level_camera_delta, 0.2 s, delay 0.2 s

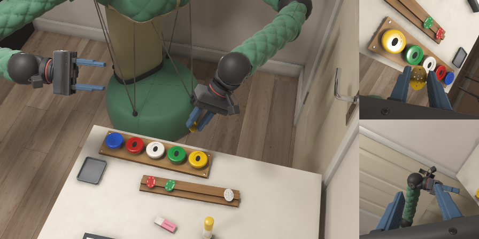R -197 769 760, 98 -5 -17, -7 78 -62, 50. L 54 956 749, -48 84 -27, -85 -52 -9, 27. Camera 1101, 1 78 63, 100 -1 0

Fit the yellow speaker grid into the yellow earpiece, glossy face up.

R500500500 L518542496485517471496
